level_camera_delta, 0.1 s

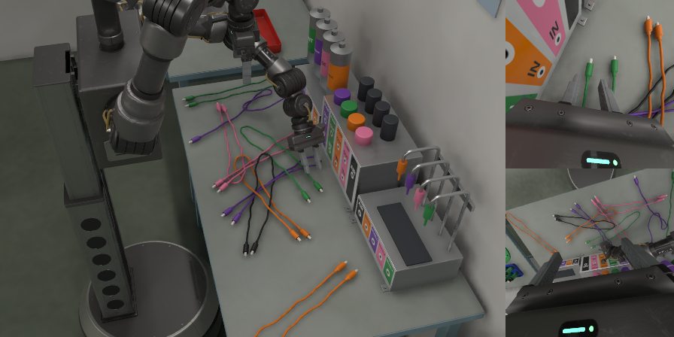R -34 913 1307, 0 100 0, -22 0 97, 110. L 188 1358 1373, 25 82 -52, -90 0 -44, 34. Base. Camera 1420, 0 70 71, 100 1 0

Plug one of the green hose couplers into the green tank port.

R500500500 L503510494500499499498 B500500500
